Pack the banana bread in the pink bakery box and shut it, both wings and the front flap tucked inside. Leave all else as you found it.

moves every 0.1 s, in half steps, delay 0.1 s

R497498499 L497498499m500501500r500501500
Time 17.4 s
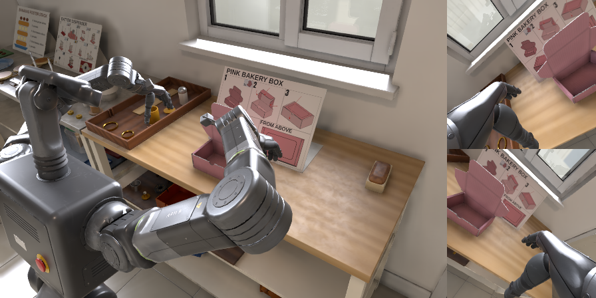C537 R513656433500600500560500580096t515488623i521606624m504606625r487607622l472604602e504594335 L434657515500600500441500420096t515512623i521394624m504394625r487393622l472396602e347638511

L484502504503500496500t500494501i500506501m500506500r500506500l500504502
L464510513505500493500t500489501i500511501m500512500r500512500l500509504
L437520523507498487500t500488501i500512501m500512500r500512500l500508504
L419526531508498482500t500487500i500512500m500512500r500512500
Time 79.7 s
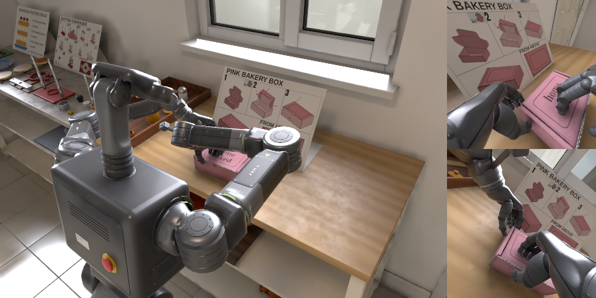C537 R474690491500599515557488581037t515521625i521574626m504572625r487574621l473576610e530638426 L476695518524584451410500457038t515480624i521426625m504427625r487426622l472424609e370661505

R514444471t500486500i500514500m500515500r500513500l500514499 L468472532t500515500i500485500m500485500r500487500l500486499
R524446449501498502500t500487500i500513500m500514500r500513500 L453462534t500512500r500489500l500489499
R535444429502500503500m500509499r500508500e550468451 L437452527503496501500
R542444416503500505500l500502500 L430448515505490504500r500497500
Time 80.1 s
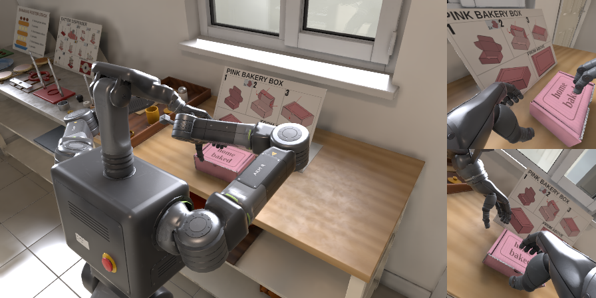C537 R478679484499599516557488582066t515507625i521588626m504588626r487588622l472590609e534634423 L469689525524584451410500456067t515494625i521411625m504412625r487412622l472409608e367659504

R543446413 L423444494507484505500
R540452417502500503500l500501500 L419444475508478507500
R533460433 L418442469511476507500
R524470449501500502500 L424446467511478507500
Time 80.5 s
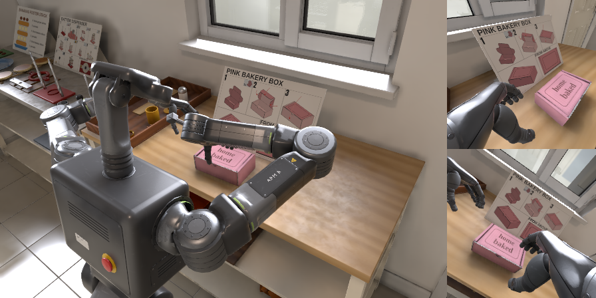C537 R486668468496598518557487581070t515504625i521590626m504590625r487590622l472592608e546628410 L452678524527587460417500444070t515496624i521411625m504411625r487410622l472409608e352651498

R512484472 L440458472508482507500
R506494490 L456468479505486504500
L478482490502494503500
L493492495
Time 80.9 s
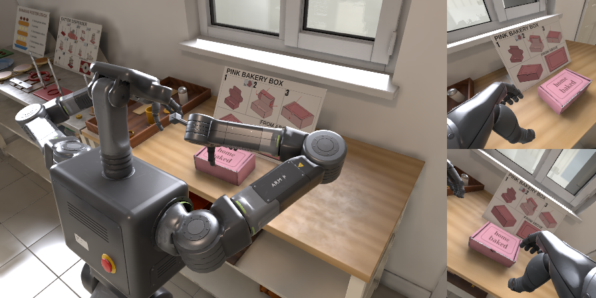C537 R488666463496598518557487581070t515504625i521590626m504590625r487590622l472592608e549627404 L441671520528590468425501434070t515496624i521411625m504411625r487410622l472409608e339645489

hold
L501498497500500500500
hold
hold
R501496497
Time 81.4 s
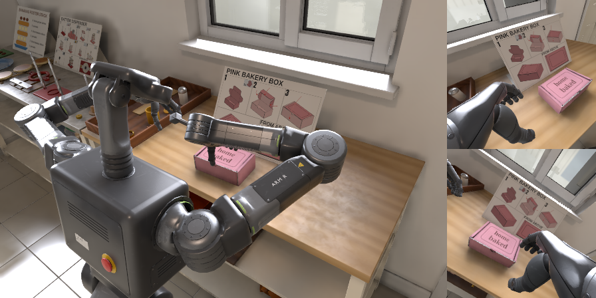C537 R488666463496598518557487581070t515504625i521590626m504590625r487590622l472592608e549627404 L440670519528591468425500434070t515496624i521411625m504411625r487410622l472409608e338644489

R501496497
hold
hold
R498498497
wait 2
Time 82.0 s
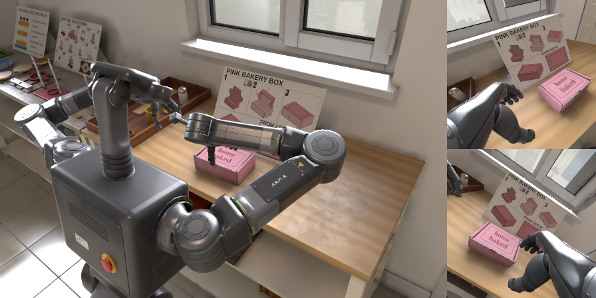C537 R488666463496598518557487581070t515504625i521590626m504590625r487590622l472592608e549627404 L440670520528591468425500434070t515496624i521411625m504411625r487410622l472409608e338644489

hold
hold
hold
hold
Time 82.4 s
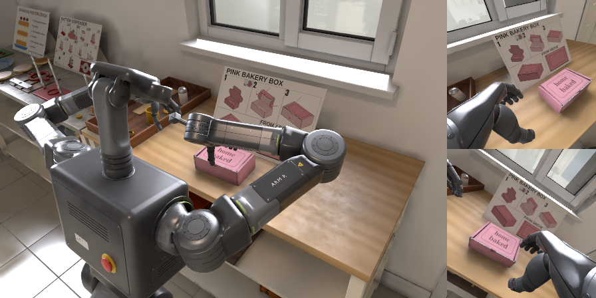C537 R488666463496598518557487581070t515504625i521590626m504590625r487590622l472592608e549627404 L440670520528591468425500434070t515496624i521411625m504411625r487410622l472409608e338644489

hold
hold
hold
hold
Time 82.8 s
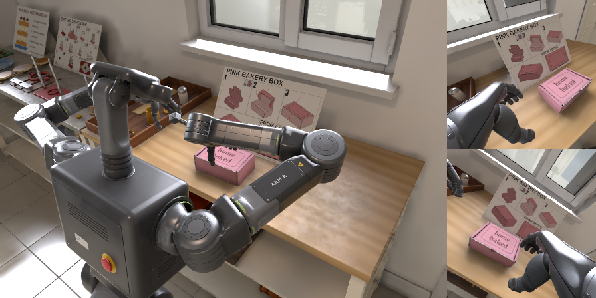C537 R488666463496598518557487581070t515504625i521590626m504590625r487590622l472592608e549627404 L440670520528591468425500434070t515496624i521411625m504411625r487410622l472409608e338644489

done
